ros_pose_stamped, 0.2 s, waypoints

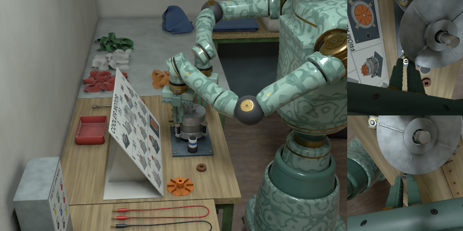R 436 -31 123, -1 1 -100, 96 -27 -1, 9. L 536 76 124, 1 0 -100, -96 27 -1, 9. Base. Camera 634 1358 946, -5 -84 -53, -100 7 -1
right_pose: {position: {x: 0.4361, y: -0.0310, z: 0.1232}, orientation: {x: -0.798, y: -0.603, z: 0.000, w: 0.005}}
right_gripper: {position: 0.0091}
left_pose: {position: {x: 0.5363, y: 0.0758, z: 0.1239}, orientation: {x: -0.604, y: 0.797, z: -0.006, w: 0.004}}
left_gripper: {position: 0.0092}
base: {forward: 0.0000, left: 0.0000, turn_left: 0.000}

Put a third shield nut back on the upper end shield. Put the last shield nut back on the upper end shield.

right_pose: {position: {x: 0.4364, y: -0.0311, z: 0.1193}, orientation: {x: -0.795, y: -0.607, z: 0.000, w: 0.007}}
right_gripper: {position: 0.0063}
left_pose: {position: {x: 0.5364, y: 0.0760, z: 0.1200}, orientation: {x: -0.604, y: 0.797, z: -0.007, w: 0.005}}
left_gripper: {position: 0.0066}
base: {forward: -0.0001, left: -0.0001, turn_left: 0.000}
